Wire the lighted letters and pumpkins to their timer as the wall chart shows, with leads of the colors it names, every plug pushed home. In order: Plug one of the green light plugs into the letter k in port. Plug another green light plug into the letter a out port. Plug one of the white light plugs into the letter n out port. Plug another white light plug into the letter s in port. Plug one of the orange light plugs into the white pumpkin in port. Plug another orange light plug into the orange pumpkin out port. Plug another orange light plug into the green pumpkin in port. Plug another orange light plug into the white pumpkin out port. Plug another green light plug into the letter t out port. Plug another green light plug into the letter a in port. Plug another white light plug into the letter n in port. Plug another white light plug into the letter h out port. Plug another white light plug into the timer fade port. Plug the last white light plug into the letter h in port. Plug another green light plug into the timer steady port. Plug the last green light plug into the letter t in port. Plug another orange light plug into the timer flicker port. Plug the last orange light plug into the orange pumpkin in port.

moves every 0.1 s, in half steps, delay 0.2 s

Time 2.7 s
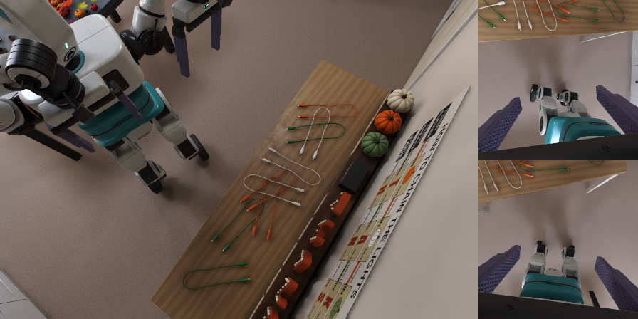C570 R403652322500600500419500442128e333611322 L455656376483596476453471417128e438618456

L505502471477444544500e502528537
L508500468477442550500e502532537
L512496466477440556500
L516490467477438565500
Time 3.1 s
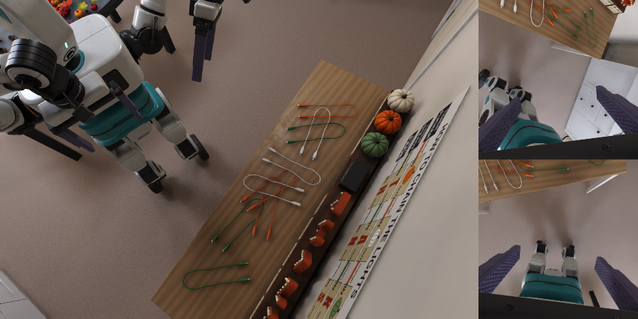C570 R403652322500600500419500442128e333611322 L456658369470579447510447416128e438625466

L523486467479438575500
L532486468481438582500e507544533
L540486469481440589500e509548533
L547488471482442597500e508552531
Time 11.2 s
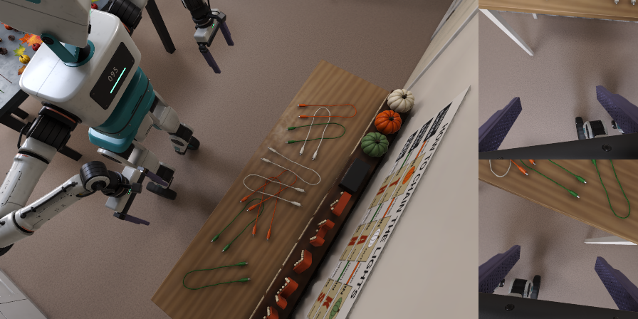C570 R410727294524597492469500405128e331666258 L458727441525596492470500405128e413665517

B500500561
B500500553
R499498498 B500500544
B500500535
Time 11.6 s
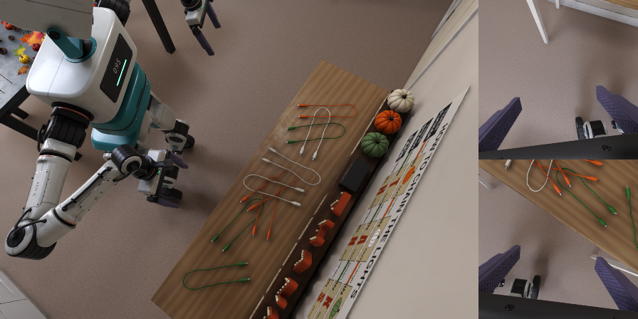C570 R428727308525597497488500401128e358666258 L447727462526596497488500401128e389665527

R499500498 B500500526
B500500516
R497500499 L501500497
B506500495
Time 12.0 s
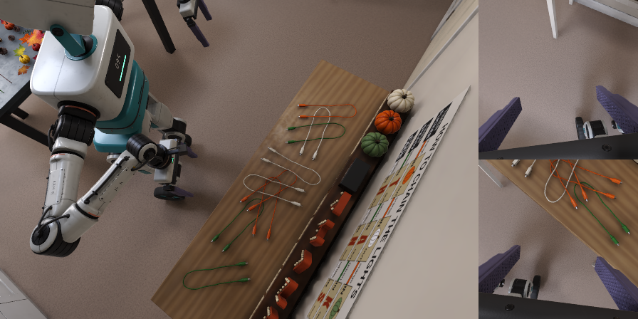C570 R435727315525597499496500400128e369666259 L441727470526596499497500400128e378665530

B516500486
B528499477
L506502500501502502500 B538499469
B546499461
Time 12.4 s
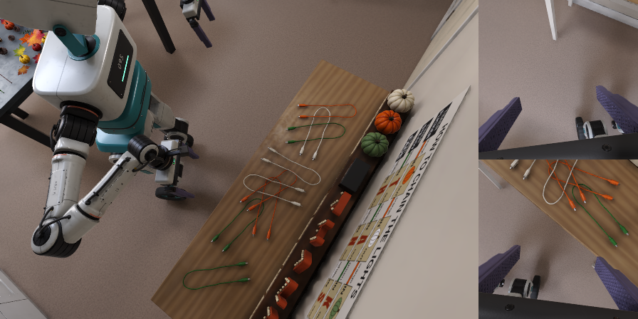C570 R437727312526597498493500400128e369666258 L447727467526596498494500400128e384665529

R501502497 B553498455
B559497450
B563497447
L501500497 B565497444
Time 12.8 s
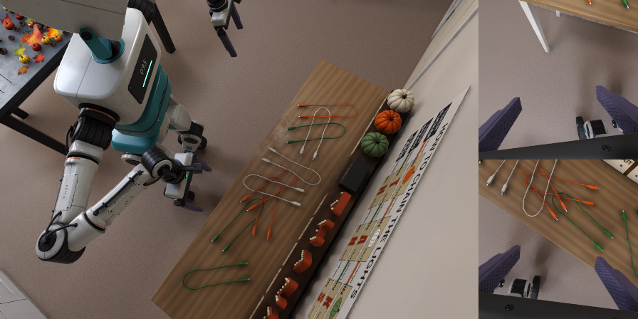C570 R449727297525597495479500402128e373667254 L482727449525597495479500402128e430665519

L499500498 B566496444
B565496445
B562497447
R498500501 B557497451
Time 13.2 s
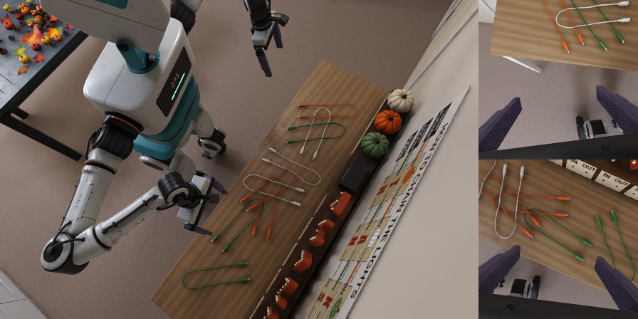C570 R459727277524597490463500407128e377667247 L518727421524597490462500407128e479664499

B551498456
B543499463
B534499471
B524499479
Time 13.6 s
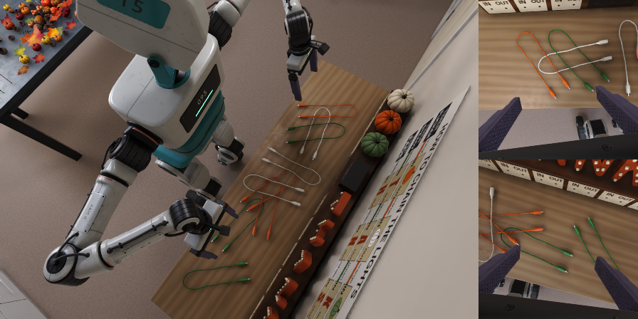C570 R465727260522597487450500413128e380667242 L542727394522597487450500413128e515664477

L497498503 B514500488
R501498502
R501498502
hold
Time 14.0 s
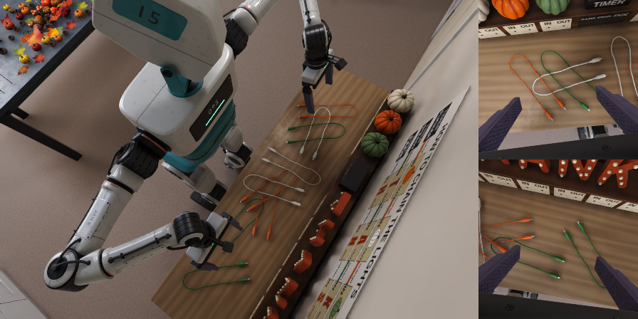C570 R466727255522597487447500415128e381666240 L549727386522597487446500416128e525664470

hold
hold
hold
hold
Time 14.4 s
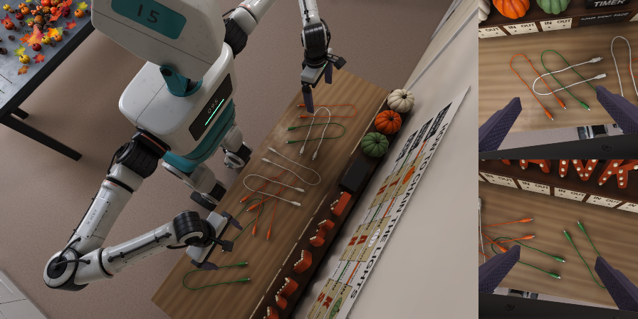C570 R466727255522597486447500415128e381666240 L549727386522597486447500415128e524665470

R503514491500492500460
R509532476500482500460
R515558457500470500460
R521580442500458500460
R524592433499450498460
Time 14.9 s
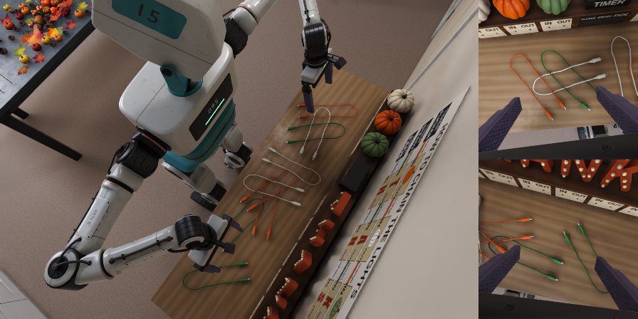C570 R467730253522597488453500412123e380668240 L549727386522597486447500415128e524665470

R525596430499446498460e510520492
R523594431499448498460
R523588435497452499467
R519564449497464499500
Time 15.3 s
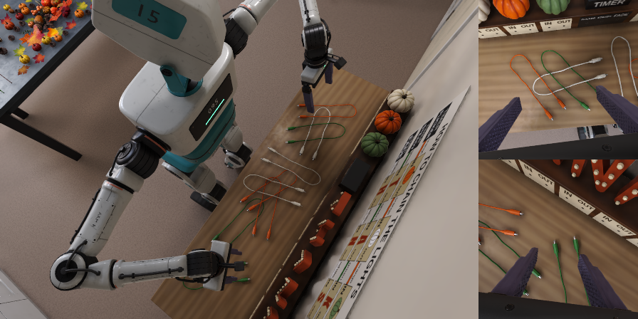C570 R472752237525597499492501400048e383673239 L549727386522597486447500415128e524665470

R511540469499478498500
R506518485499490498500
hold
hold
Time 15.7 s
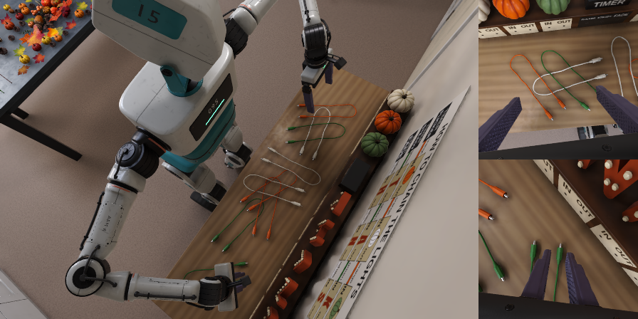C570 R475765228525597505515501401026e389674237 L549727386522597486447500415128e524665470

hold
R500512500
R500526500
R500542500498498501500
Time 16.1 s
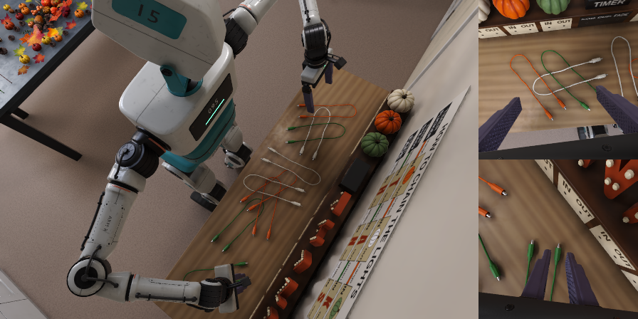C570 R475765228525597504516500401026e389674237 L549727386522597486447500415128e524665470

R497552499
R498546501
R500530500
R500514500
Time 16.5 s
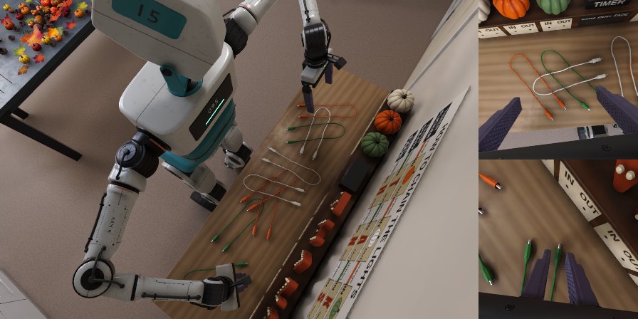C570 R475775228525597504516500401026e392676236 L549727386522597486447500415128e524665470

hold
R500500500
hold
R500500500500500500474
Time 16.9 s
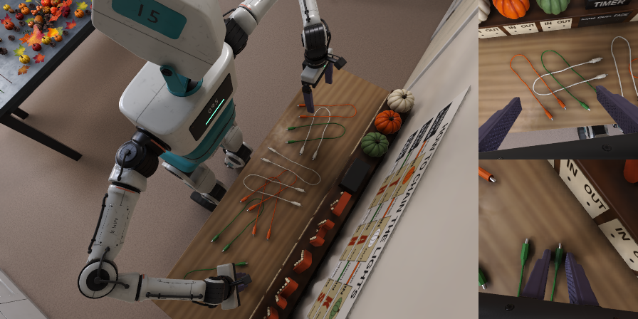C570 R475777228525597504516499401026e393677236 L549727386522597486447500415128e524665470

hold
hold
hold
hold
hold
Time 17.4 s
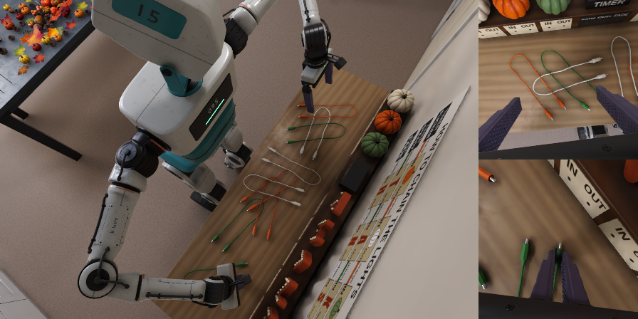C570 R475777228525597504516499401012e393677236 L549727386522597486447500415128e524665470

R500482500
R500460500500504500500
R497432497500516500500
R494414496500532500500
R491430492500550500500
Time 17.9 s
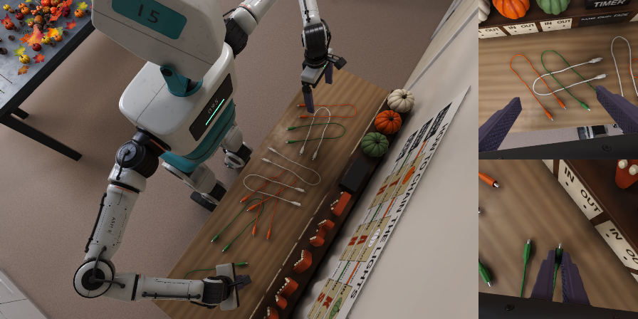C570 R475769227526597502511499401012e389675237 L549727386522597486447500415128e524665470

R489460491502564499500
R488488489502572499500
R489510487500568500500
R508540480500550500500
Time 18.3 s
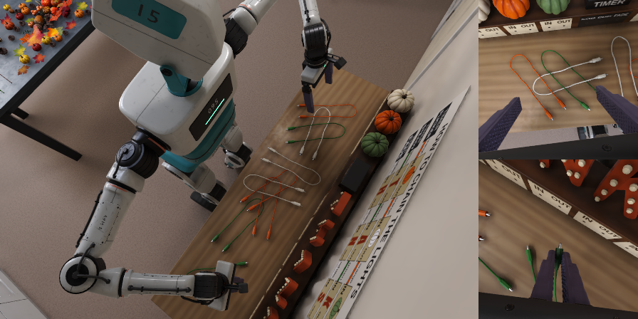C570 R473759226525596491466500406012e383675239 L549727386522597486447500415128e524665470

R529560473500530500500
R532554476
R526536483e538500494
R512516492e522496497
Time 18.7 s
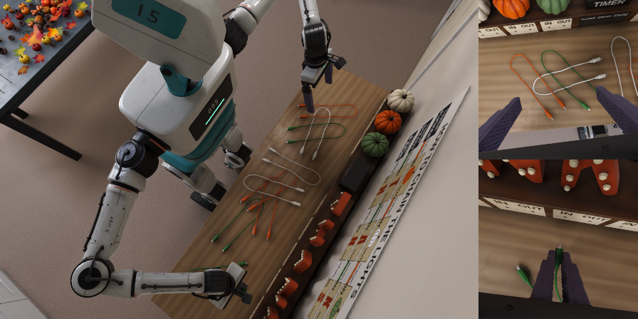C570 R477769221521597485443499418012e393676236 L549727386522597486447500415128e524665470

R503504497
hold
hold
R511502490502502499500
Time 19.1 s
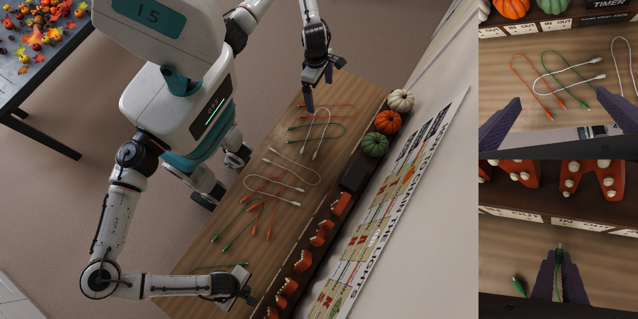C570 R478771219521596485444499417012e396675236 L549727386522597486447500415128e524664470

R525504481
R531504479
R529502480500502500500
R524500483
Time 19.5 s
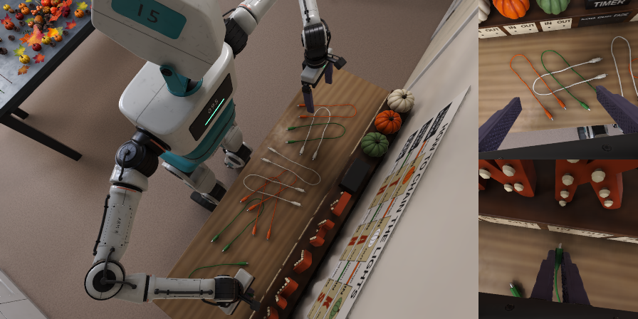C570 R482772216521597486443500418012e400675235 L549727386522597486447500415128e524665470

R521498487500500500500
R516500490
R510500492
hold
